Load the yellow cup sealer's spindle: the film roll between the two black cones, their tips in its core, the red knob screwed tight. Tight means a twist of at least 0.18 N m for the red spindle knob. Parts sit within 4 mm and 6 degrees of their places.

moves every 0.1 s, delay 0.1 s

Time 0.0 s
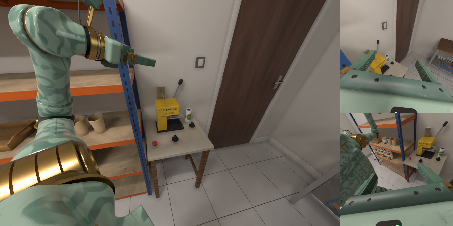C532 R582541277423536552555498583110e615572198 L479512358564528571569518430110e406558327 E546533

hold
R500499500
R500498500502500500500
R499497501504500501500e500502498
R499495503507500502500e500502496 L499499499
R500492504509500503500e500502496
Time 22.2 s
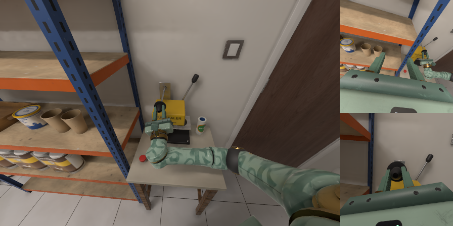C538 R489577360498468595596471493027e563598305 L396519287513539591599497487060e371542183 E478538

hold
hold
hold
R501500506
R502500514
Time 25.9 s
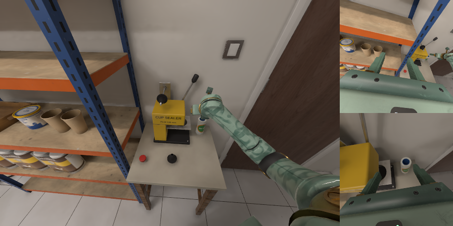C538 R545599377507570571600494496087e590595298 L396519287513539591599497487060e370542183 E478538

R524530522481503504500
R522533523482502504500
R519535522483502504500
R513533518486502504500
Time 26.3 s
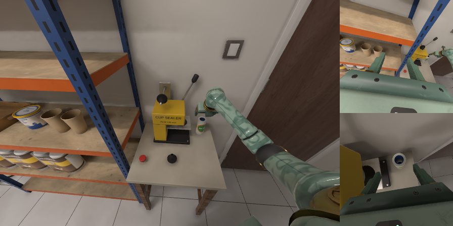C538 R554612387505587549600498494087e589590303 L396519287513539591599497487060e370542183 E478538

R507527512489502502500
R503518507
R501509504499500500500
R500503501
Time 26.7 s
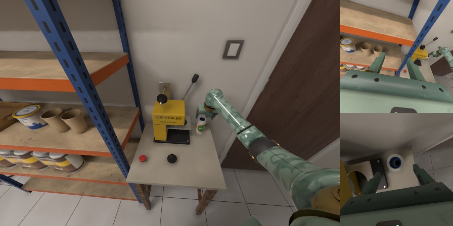C538 R557622391503593537600500492087e585588307 L396519287513539591599497487060e371542182 E478538

hold
R500500500
hold
R500501500
R500507503
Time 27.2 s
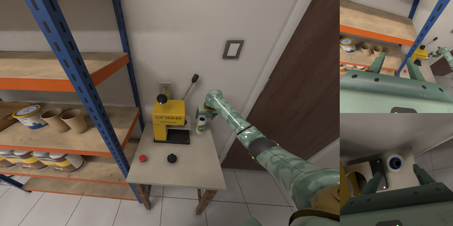C538 R557623392503593537600500492087e585588307 L396519287513539591599497487060e370542183 E478538

R500515506
R500523510
R501527511
R502527511
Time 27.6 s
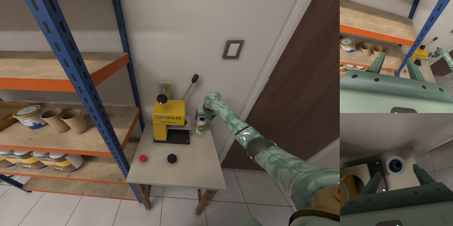C538 R557629394503593537600500493087e583589308 L396519287513539591599497487060e370542183 E478538

R502525510
R501519508
R500513504
R500505502
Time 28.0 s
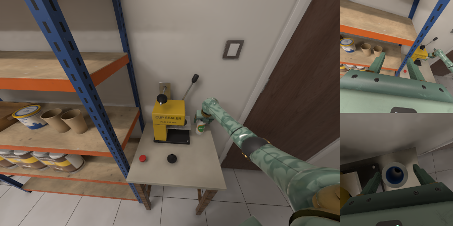C538 R557639398503593537600500493087e578588309 L396519287513539591599497487060e370542183 E478538

hold
hold
R501500500500500500464
hold
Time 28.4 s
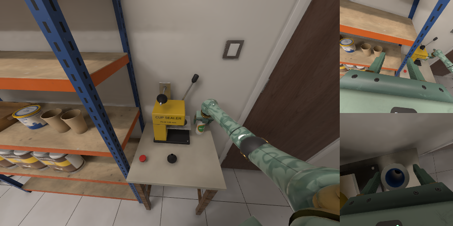C538 R557641399503593537600500493087e578588310 L396519287513539591599497487060e370542183 E478538

hold
R500499499
hold
hold
hold
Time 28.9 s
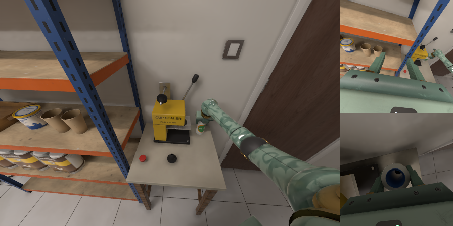C538 R557641399503593537600500493056e578588309 L396519287513539591599497487060e370542183 E478538

hold
hold
R500498500
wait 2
R500488499501500500500
R500477497503500499500
R499467489508501497500
R497463478513501496500
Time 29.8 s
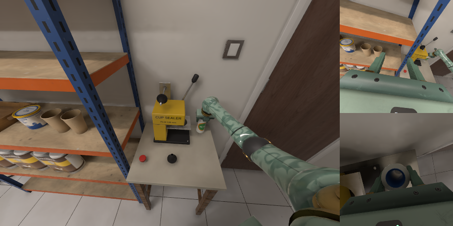C538 R557635398504592540600499493056e580588309 L396519287513539591599497487060e370542182 E478538

R495461467516501495500e530516471
R492463461517500495500e526515470
R488466458517500494500e521514471
R485468458518500494500e515512474
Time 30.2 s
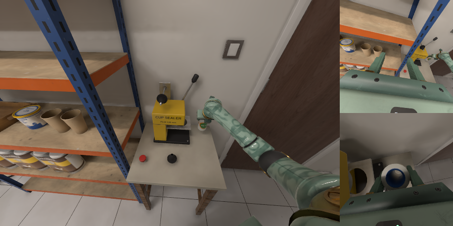C538 R555619384511579560599494490056e591594298 L396519287513539591599497487060e370542183 E478538

R483471460518500494500e509513477
R482472462519499493500e503513480
R479474463519499493500
R477475465519498493500
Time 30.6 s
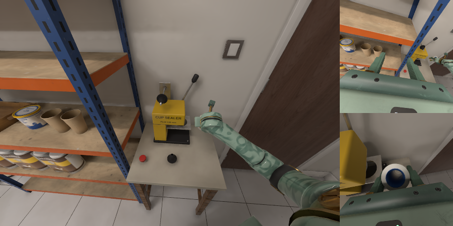C538 R548606368517559579599488488055e595599288 L396519287513539591599497487060e370542182 E478538

R475476467519498494500
R473476467519497494500
R470477469519496494500
R468478471519495493500
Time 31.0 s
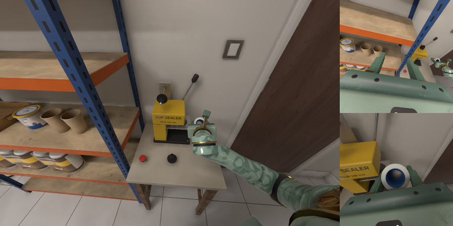C538 R538596354518535592598483487056e592604283 L396518287513539591599497487060e370542183 E478538

R465478472519495494500
R461478473519495494500
R457478475519494494500
R454479477518493495500
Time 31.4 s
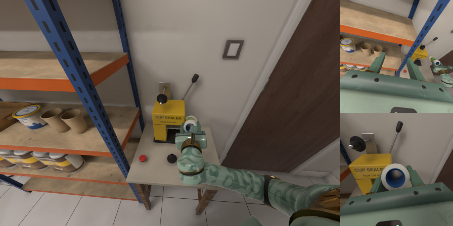C538 R523588343514507599597477488056e585608283 L396518287513539591599497487060e370542183 E478538

R450480481518493495500e467500518
R446480485518493496500e463497521
R445482492517493496500e462494522
R449485499515494497500e466491520
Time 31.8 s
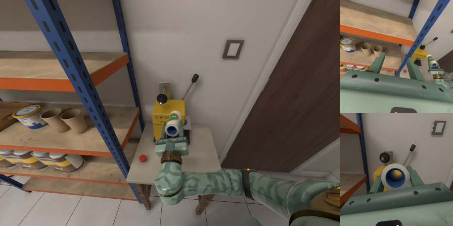C538 R502579335505482598596475491056e571608290 L396518287513539591599497487060e371542182 E478538

R460489506513495497500
R474492511510495498500
R488497511506497498500
R497498508503499499500
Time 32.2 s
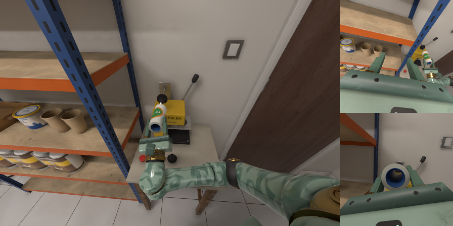C538 R488575337497466594596473493056e561605297 L396519287513539591599497487060e371542183 E478538

R500499504
hold
hold
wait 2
R500499500501500500500
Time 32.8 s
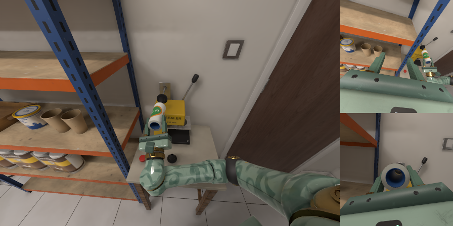C538 R488575339497465593596473493056e561604298 L396519287513539591599497487060e370542183 E478538

R501500500
hold
hold
hold
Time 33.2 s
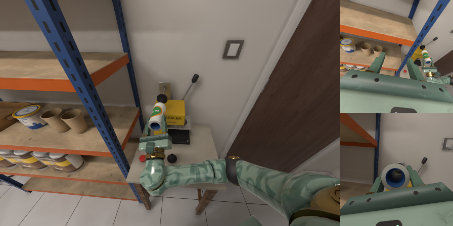C538 R488576339497464593596473493056e561604298 L396519287513539591599497487060e370542183 E478538

R500498504501500500500
R501498510502500500500
R502498514
R502499516
R502499520501500500500
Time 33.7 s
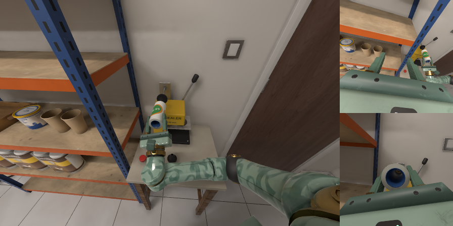C538 R488575343497463593596473492056e562602300 L396519287513539591599497487060e371542183 E478538

R502499525
R503498530
R504498534
R504499536
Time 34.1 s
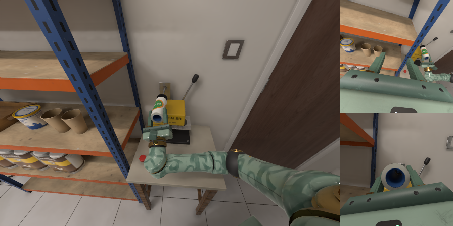C538 R488575353497462592596473492056e563599303 L396519287513539591599497487060e371542183 E478538

R504499536
R504498535e501485513
R504498532e500486512
R503498526e499489509
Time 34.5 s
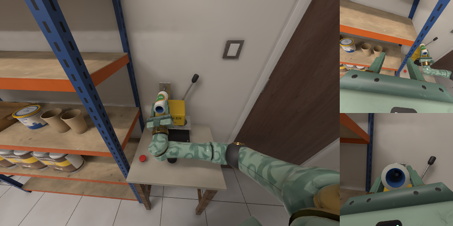C538 R490576368496462592596472492056e564594308 L396519287513539591599497487060e371542183 E478538

R503499522e499493507
R503499517e498494505
R502499516e498495505
R502498513e497495504
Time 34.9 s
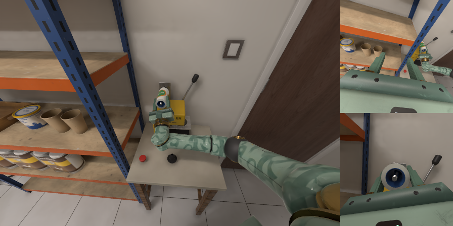C538 R490575378496462592596472493056e563590311 L396519287513539591599497487060e371542182 E478538

R502498512
R502498509
R502499506
R502499503
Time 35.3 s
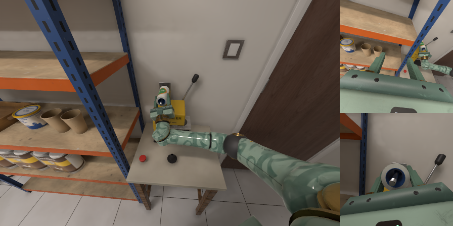C538 R491575383495462592596472493056e563588313 L396519287513539591599497487060e371542182 E478538

R501499501500501500520
hold
hold
hold
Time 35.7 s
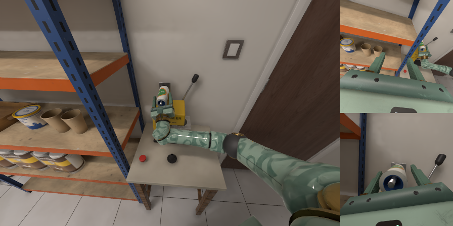C538 R491575384496462592596472493076e562588313 L396519287513539591599497487060e370542183 E478538

hold
hold
R500500494 L506509500499501499500
R499500488 L512520501498502499500
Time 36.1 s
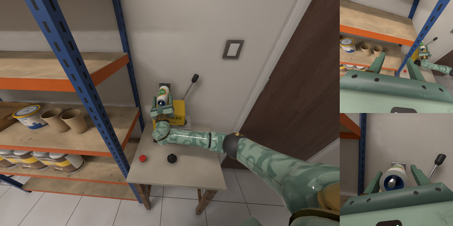C538 R491575384496462592596472492076e562588313 L396519287513539591599497487060e370542183 E478538

R499500482 L519533503496504498500e499518503
R499500478 L525541504495505497500
R499500473501499500500 L530546504494506496500
R499500469503499499500 L532547504493507495500
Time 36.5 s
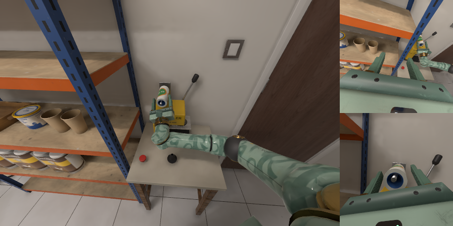C538 R491575377496462593596472493076e564590311 L403531288519543588598493482060e370548184 E478538

R501504468504498499500 L532546505492507495500
R504506470505497498500 L531543505492507495500e499488502
R507509471506497498500 L531542506492508495500e497507513
R509512470507497498500 L534543507492510495500
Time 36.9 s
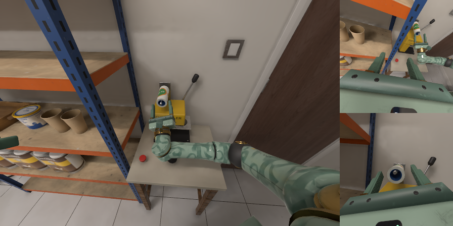C538 R491577365493458591595471494076e567594308 L416550290530550581595484474060e370549185 E478538

R511515469507496498500 L537545509491512494500
R513515470507496497500e519504491 L539544510490513495497
R514515470507496497500e518502492 L541542511490514496500
R514516471508496497472 L542541513491514497500
